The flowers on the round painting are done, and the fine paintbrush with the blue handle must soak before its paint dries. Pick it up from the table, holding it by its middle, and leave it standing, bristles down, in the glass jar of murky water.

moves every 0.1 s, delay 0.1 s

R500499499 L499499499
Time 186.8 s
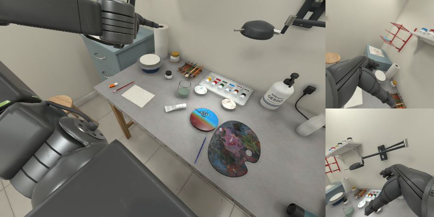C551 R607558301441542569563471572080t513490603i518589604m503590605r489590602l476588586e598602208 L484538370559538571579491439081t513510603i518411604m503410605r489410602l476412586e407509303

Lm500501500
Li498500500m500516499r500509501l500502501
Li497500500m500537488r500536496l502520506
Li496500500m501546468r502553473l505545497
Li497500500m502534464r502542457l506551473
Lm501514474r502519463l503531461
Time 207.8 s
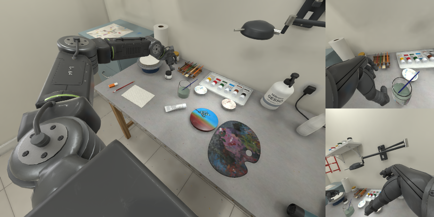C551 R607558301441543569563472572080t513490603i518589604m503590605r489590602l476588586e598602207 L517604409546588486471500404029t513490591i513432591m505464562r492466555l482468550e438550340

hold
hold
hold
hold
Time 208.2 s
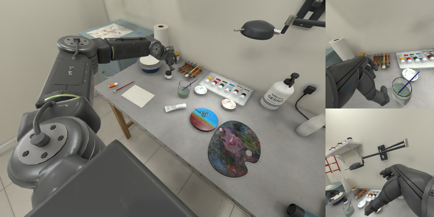C551 R607558301441543569563472572080t513490603i518589604m503590605r489590602l476588586e598602207 L517604409546588486471500404029t513490591i513432591m505464562r492466555l482468550e438550340

done
